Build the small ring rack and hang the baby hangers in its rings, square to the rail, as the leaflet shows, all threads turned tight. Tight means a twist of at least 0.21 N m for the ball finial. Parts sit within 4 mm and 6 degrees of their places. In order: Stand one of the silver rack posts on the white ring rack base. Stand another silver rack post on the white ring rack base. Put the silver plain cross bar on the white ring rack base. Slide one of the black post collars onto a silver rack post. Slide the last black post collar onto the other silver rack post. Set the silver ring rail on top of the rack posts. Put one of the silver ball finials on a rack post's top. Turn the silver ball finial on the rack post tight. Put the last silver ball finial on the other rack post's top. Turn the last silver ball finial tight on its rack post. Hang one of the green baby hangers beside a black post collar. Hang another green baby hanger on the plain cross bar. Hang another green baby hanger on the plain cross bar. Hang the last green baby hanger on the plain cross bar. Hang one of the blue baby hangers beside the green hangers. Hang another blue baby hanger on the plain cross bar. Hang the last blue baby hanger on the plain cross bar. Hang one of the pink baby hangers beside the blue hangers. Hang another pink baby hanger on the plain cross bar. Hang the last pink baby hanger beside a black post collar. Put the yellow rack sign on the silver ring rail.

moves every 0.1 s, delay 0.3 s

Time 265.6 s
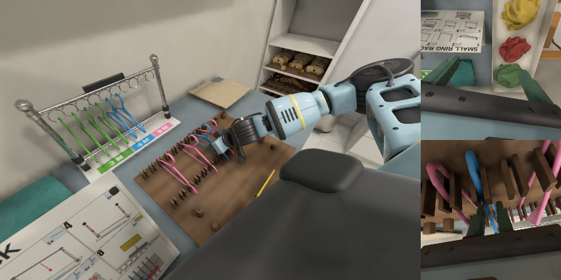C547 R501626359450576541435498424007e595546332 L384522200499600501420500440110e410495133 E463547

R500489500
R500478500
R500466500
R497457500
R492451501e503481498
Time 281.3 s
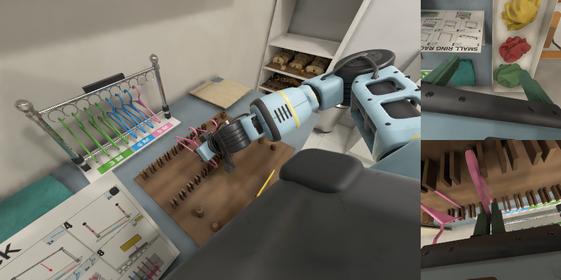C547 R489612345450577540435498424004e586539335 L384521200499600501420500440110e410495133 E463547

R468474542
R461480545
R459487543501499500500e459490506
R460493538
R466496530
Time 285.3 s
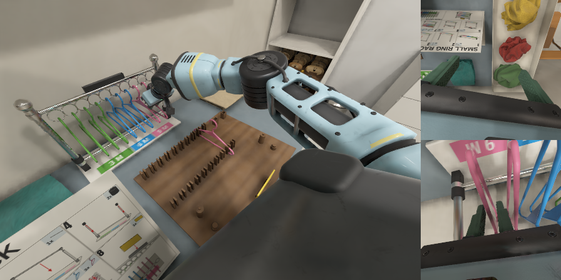C547 R439602395450577540436498423021e531543335 L384522200499600501420500440110e410495133 E463547

R508487494e512484504
R514478489
R520470484
R528469480
R535470477
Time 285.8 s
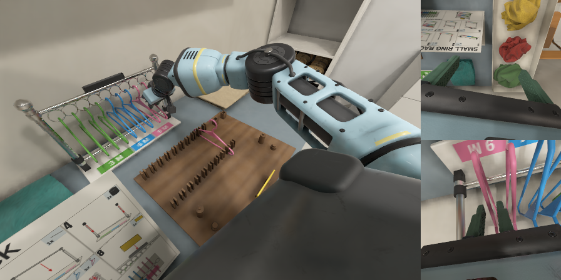C547 R442597392450577540436499423021e537537336 L384522200499600501420500440110e410495132 E463547

R544479473e553476501
R552487471
R557495471
R558500473
R559505474e560506488
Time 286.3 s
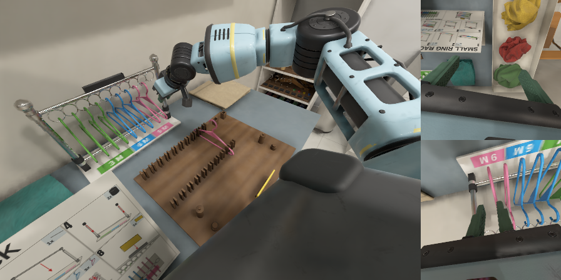C547 R462583379450577540436499423021e563525338 L384522200500600501420500440110e410495133 E463547

R559508475499500500500e561509483
R558513476
R556519477
R552529480
R545539484
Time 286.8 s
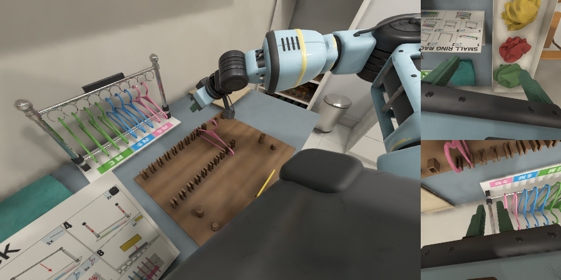C547 R494586365450577540436499423021e596529330 L384522200500600501420500440110e410495133 E463547

R533548490499501500500
R520550496
R505545503e494511504
R492536510e481508514
R484530513
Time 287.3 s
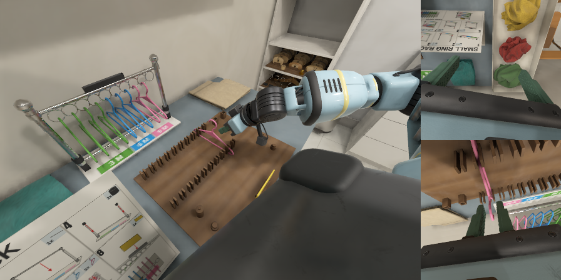C547 R514607358450577540435498424021e613542320 L384522200499600501420500440110e410495133 E463547

R483526514
R487521511
R491515508
R495508504
hold
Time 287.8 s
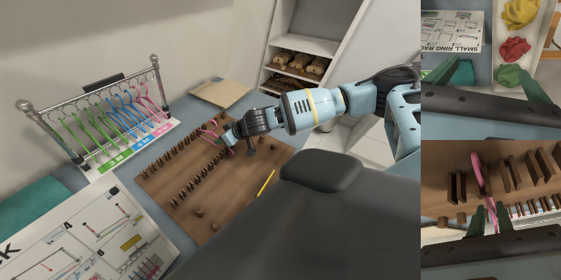C547 R508624365450577540435498424021e602546328 L384522200499600501420500440110e410495132 E463547

hold
hold
hold
R500500500500500500478
hold
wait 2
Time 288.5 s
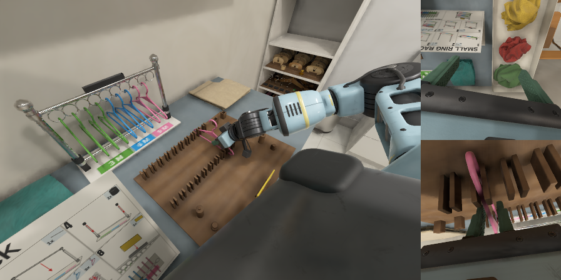C547 R507626366450577540435498424021e600547329 L384522200499600501420500440110e410495133 E463547

R500499500
R500492500
R500484500
R501472500
R499462501
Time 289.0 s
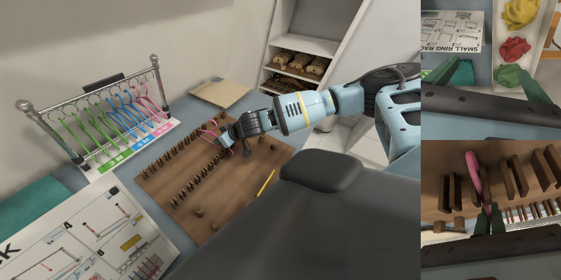C547 R507625365450577540435498424004e601546329 L384522200499600501420500440110e410495132 E463547

R492457504e502484499
R483459507e492482505
R468464514
R455470521500500499500
R446477525
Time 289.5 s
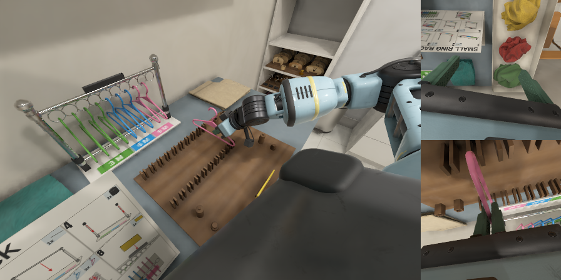C547 R504607366450577540435498424004e602539328 L384522200499600501420500440110e410495133 E463547

R444485526e443488518
R447491524501499500500e445490513
R453494522e450495509
R466497517e463499505
R479499511
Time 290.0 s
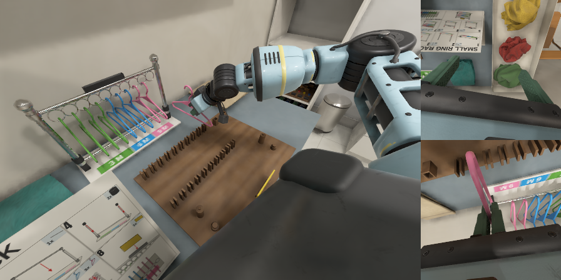C547 R479594378451577540436498423004e575532338 L384522200499600501420500440110e410495133 E463547

R492500506
R498500502
hold
hold
R496504504
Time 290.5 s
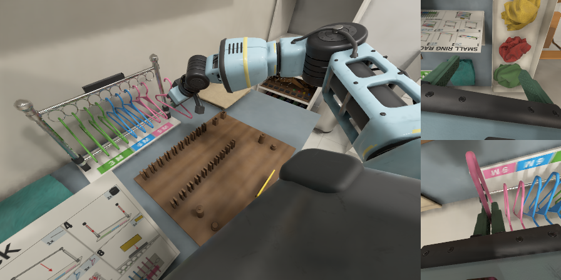C547 R466593384450577540436498423004e564532339 L384522200499600501420500440110e410495133 E463547

R490507509
R480508516
R472507522
R471506523
R474503522
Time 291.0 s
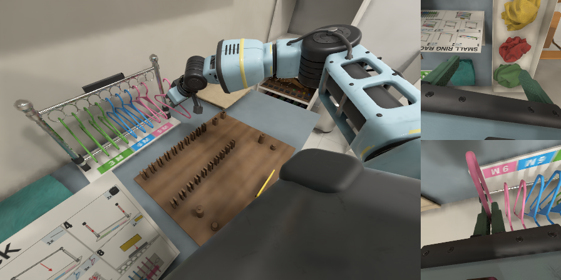C547 R462595387450577540436498423004e558534339 L384522200499600501420500440110e410495133 E463547

R478502518
R482503515
R485505512
R489508510
R493510506
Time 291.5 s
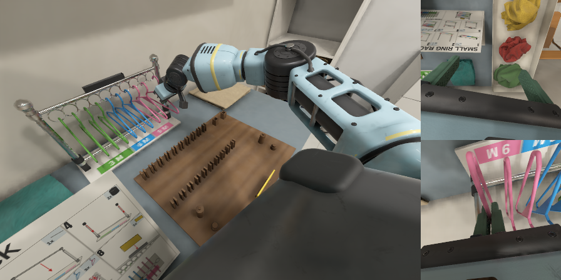C547 R449598398450577539436498423004e540541337 L384522200499600501420500440110e410495133 E463547

R497510503
R499506501
hold
hold
hold
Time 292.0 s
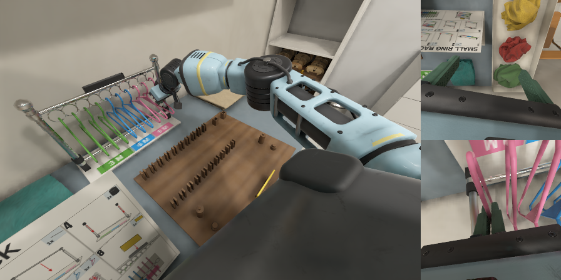C547 R445602402450577540436498423004e533546335 L384522200499600501420500440110e410495133 E463547

hold
R500499501
R499499501
Re498496499
hold
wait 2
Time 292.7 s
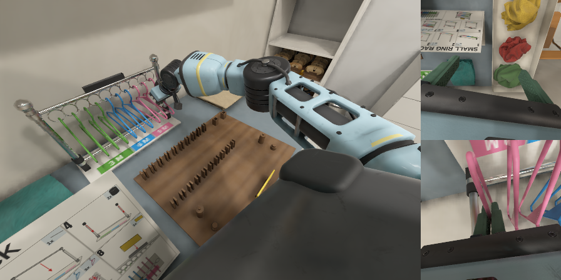C547 R444602402450577540436498423004e533545335 L384522200499600501420500440110e410495133 E463547

R500500500500500500517
hold
hold
hold
R502497498
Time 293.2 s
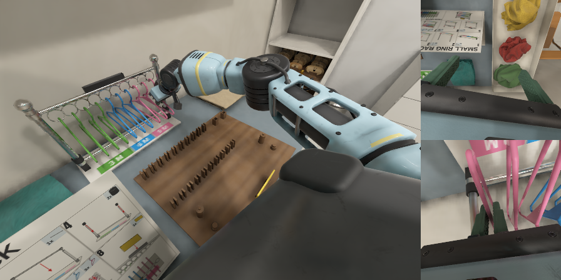C547 R444602402450577540436498423022e533545335 L384522200499600501420500440110e410495133 E463547

R506492495
R511483492
R517475488
R521470483500499499500
R524471480499497499500
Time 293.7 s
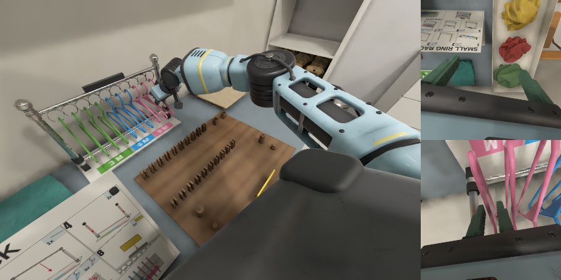C547 R447598400450577540436498423021e538541337 L384522200499600501420500440110e410495132 E463547

R530477474497492497500e541480503
R539487467496485494500e548487502
R546497462495479492500e551495499 Le501499499
R549507459495475490500e548502497
R550514458495472489500e543505495
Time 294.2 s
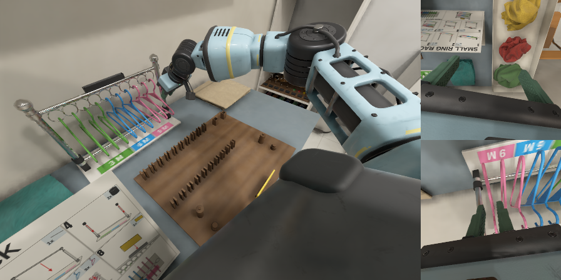C547 R462586387449580532446499416021e559531339 L384522200499600501420500440110e410495133 E463547

R549518459496471488500
R549523460497471487500
R549525461498471487500
R549526463500472487500e528507493
R549525464501472488500e526505492
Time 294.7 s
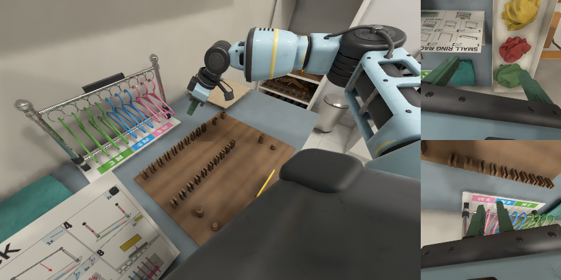C547 R488592366458591504492500400021e582533336 L384522200499600501420500440110e410495133 E463547

R545522467502474489500e523504491
R538519473502478490500
R528514480502483492500
R518510487501489495500
R509505493501494498500
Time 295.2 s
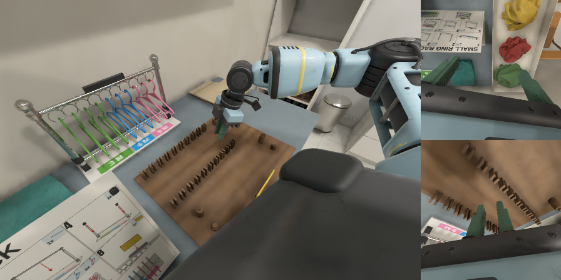C547 R512605348479597492539500408021e596536331 L384522200499600501420500440110e410495133 E463547

R504502497
hold
hold
hold
B496502499
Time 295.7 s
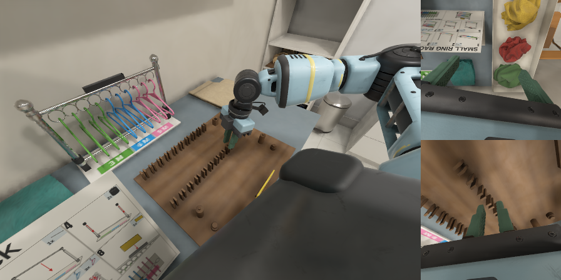C547 R517607344484598491548500412021e599537330 L384522200499600501420500440110e410495133 E463547

B485507495
B473512490
R501498496500500500500 B466514488
R501498497 B470513490
B484507495
hold
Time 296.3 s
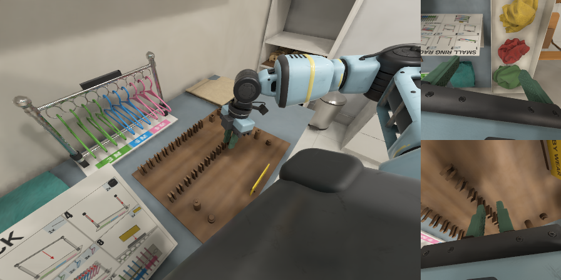C547 R517607344484598491548500412021e599537330 L384522200499600501420500440110e410495133 E463547

hold
hold
hold
hold
hold
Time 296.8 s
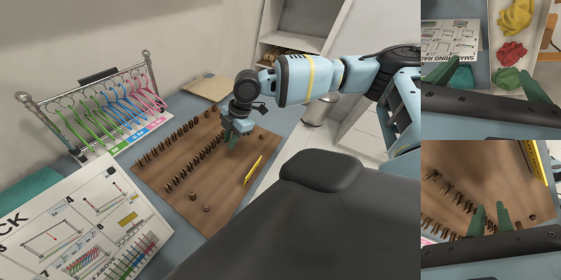C547 R517608344484598491548499412021e599537329 L384522200499600500420500440110e410495132 E463547

hold
R505501496501497499500
R513503491502494498500
R524506483503488496500
R534508477504483494500
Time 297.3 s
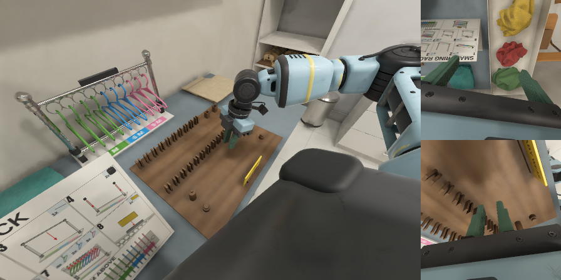C547 R518608343485598491550500413021e599538329 L384522200499600501420500440110e410495132 E463547

R538509474505480493500
R537509475506481494500
R527507481505486495500
R517504488503491497500
R507502495
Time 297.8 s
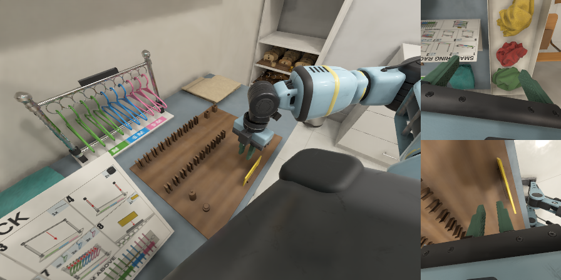C547 R535612332496600497573501432021e611541322 L384522200499600501420500440110e410495133 E463547

R502501499
hold
hold
R500505500
R500511500
R500519500499499499500
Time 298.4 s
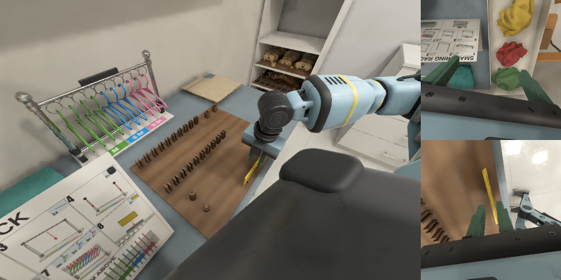C547 R539613329499600500578501438021e615542319 L384522200499600501420500440110e410495133 E463547

R500524500
R500521500500500500500
R500514500
R500507500
hold
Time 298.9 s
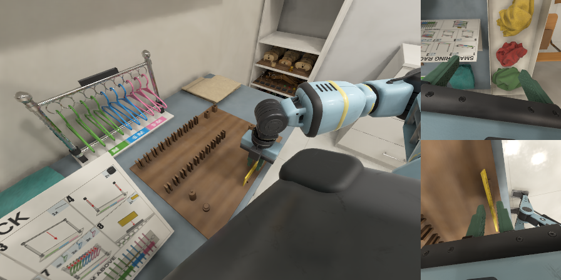C547 R539622329500600499579499438021e612544321 L384522200499600501420500440110e410495132 E463547

hold
hold
R500499500500500500478
hold
R500500500
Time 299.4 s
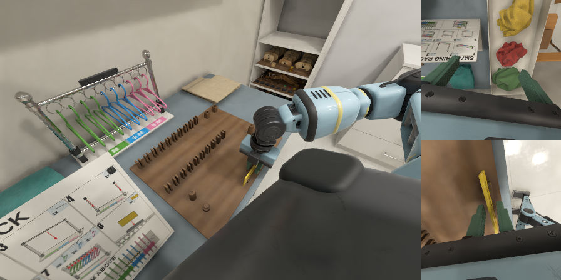C547 R539624329500600499579500438021e612544321 L384522200499600501420500440110e410495133 E463547

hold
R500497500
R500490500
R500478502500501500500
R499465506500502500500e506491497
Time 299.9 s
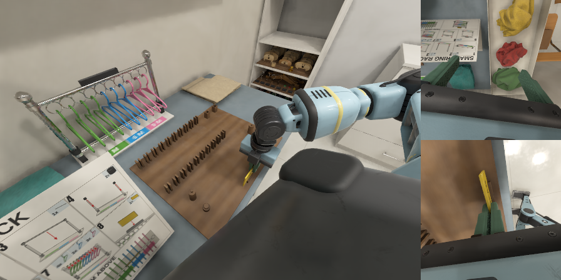C547 R539624329500600499579500438003e612544321 L384522200499600501420500440110e410495133 E463547

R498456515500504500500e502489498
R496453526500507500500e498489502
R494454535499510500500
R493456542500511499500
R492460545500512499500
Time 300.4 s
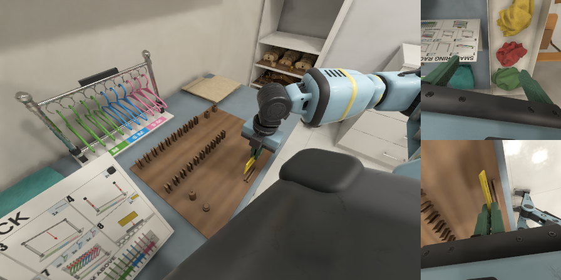C547 R538605335499600499575500433004e614540320 L384522200499600501420500440110e410495133 E463547

R492463547500512500500
R492463548501512500500e478481512
R493464548501512500500
R493466546501511500500
R493470541501509500500
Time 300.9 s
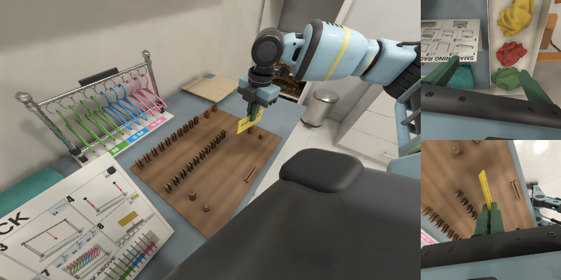C547 R534583359499600498558499419003e604532326 L384522200499600501420500440110e410495132 E463547

R494476532501507500500
R496484521501505500500
R498492512
R500497505
R500500501500501500500
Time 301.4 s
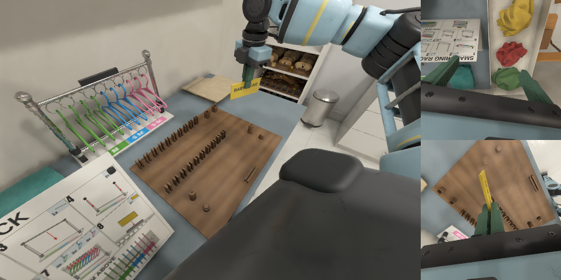C547 R531568378498600499545500411003e592525331 L384522200499600501420500440110e410495132 E463547

hold
hold
B501500503
B503499512
R500500500 B506498526
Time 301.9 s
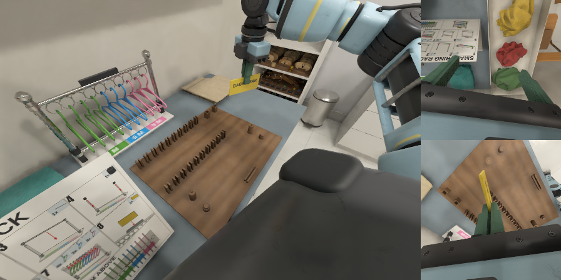C547 R531567380498600499544500410003e590525332 L384522200499600501420500440110e410495133 E463547

B509496539
B511495551
B513495560
B515495568
B517495572
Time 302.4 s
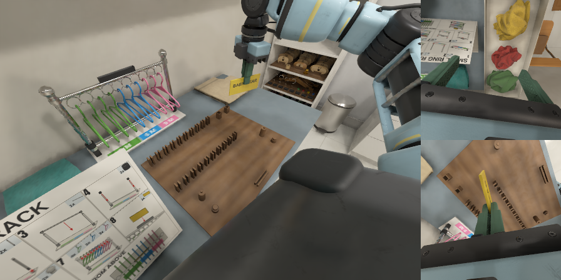C547 R531567380498600499544500410003e590525332 L384522200499600501420500440110e410495132 E463547

B517494575
B517494575
B516494573
B515495568
B513496560
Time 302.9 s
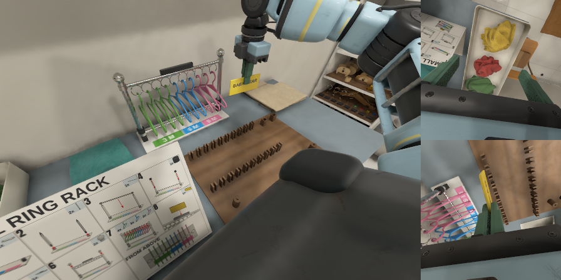C547 R531567380499600499544500410003e590525332 L384522200499600501420500440110e410495132 E463547

B511496550
B509497539
B506498527
B503499513
hold
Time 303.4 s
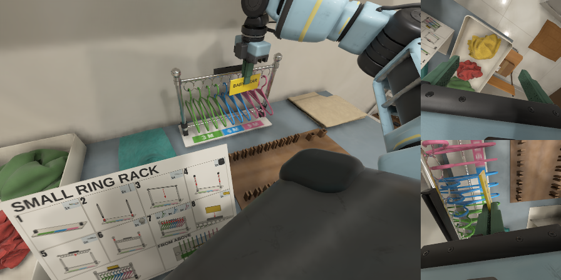C547 R531567380499600499544500410003e591525332 L384522200499600501420500440110e410495132 E463547

hold
hold
hold
R500493502500501500500
R501484505500502500500
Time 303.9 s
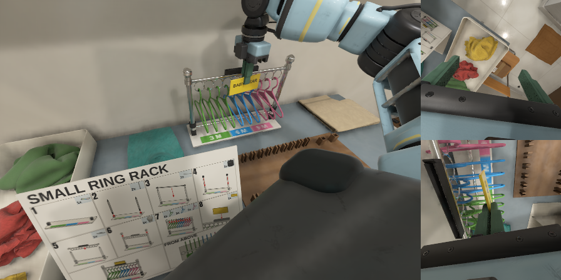C547 R531567380498600499544500410003e590525332 L384522200499600501420500440110e410495133 E463547

R501471511500505500500
R500462517500507500500
R498466525500508500500
R496477531501508499500
R496490528501506499500
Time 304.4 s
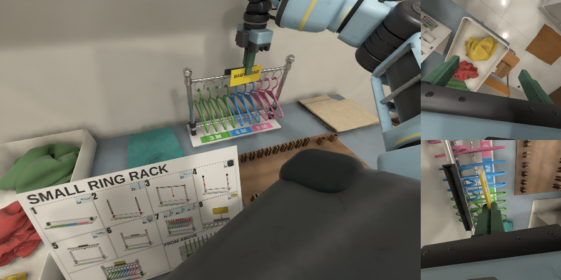C547 R531556384498600499538500407003e585521333 L384522200499600501420500440110e410495133 E463547

R497499520
R499502511501501500500
hold
hold
hold
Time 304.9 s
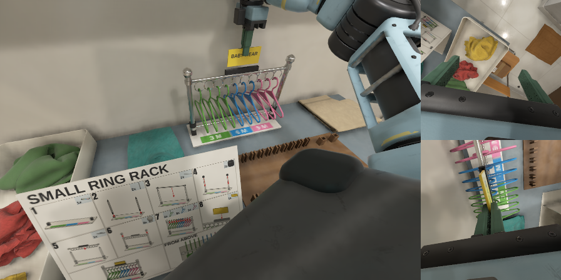C547 R530551396498600499530500405003e572518335 L384522200499600501420500440110e410495132 E463547

hold
R500502500
R500504499
R500505499
R500505500e502498499
R500505500
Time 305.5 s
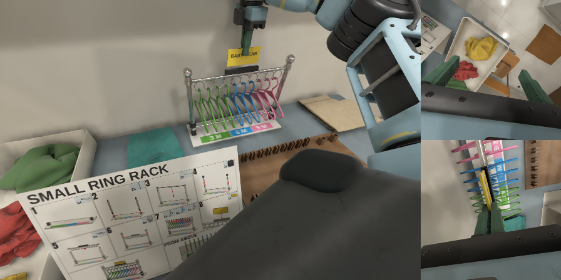C547 R530551396498600500530500404003e572518335 L384522200499600501420500440110e410495133 E463547

R500505500
R501506500
R500506500
R500505500
R500505500
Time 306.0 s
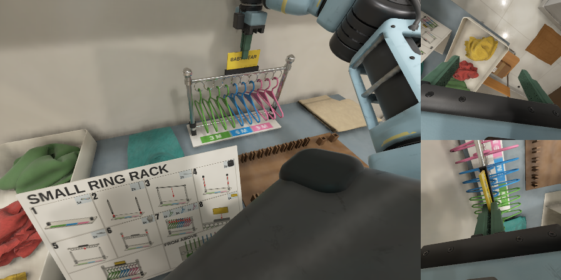C547 R530554396498600500530500404003e574518335 L384522200499600501420500440110e410495133 E463547

R500505500
R500504500
R500503500
hold
R500500500
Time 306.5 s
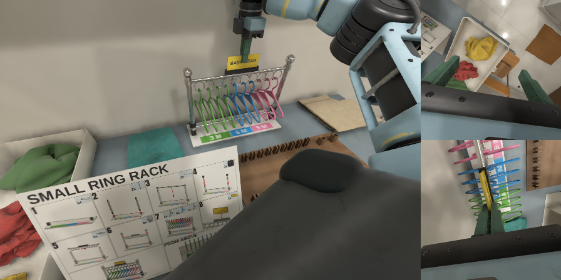C547 R530557396498600500530500404003e575519335 L384522200499600501420500440110e410495133 E463547

hold
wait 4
R500500500500500500519
hold
hold
hold
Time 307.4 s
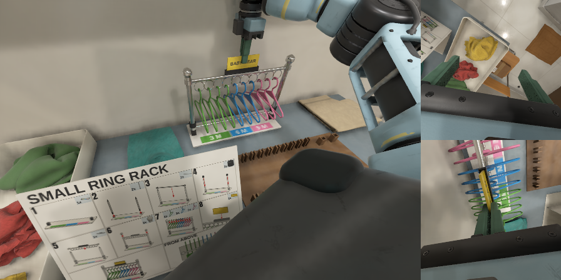C547 R530557396498600500530500404003e575520335 L384522200499600501420500440110e410495133 E463547

hold
R500495500
R500488500
R500483500
R500481499
R502485493
